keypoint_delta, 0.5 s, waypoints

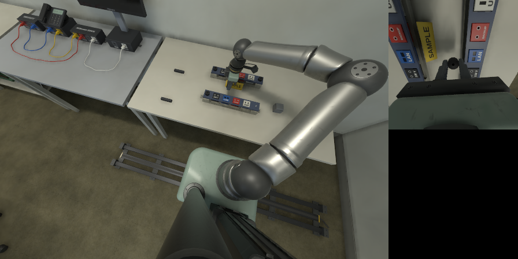R 202 607 509, 0 100 0, -22 0 -98, 26. Base. Camera 688, 0 93 36, 100 0 0

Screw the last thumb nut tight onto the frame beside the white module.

R583500440475501471524501530 B500501500
